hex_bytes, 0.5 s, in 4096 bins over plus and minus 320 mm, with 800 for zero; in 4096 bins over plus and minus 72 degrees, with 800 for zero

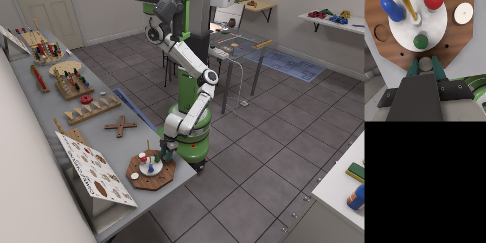R -83 916 760, -21 97 -16, -61 0 79, 36. Base. Camera 1718, 0 66 75, 100 -1 0

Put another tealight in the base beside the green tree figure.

7FA804817800800800FFF800800800
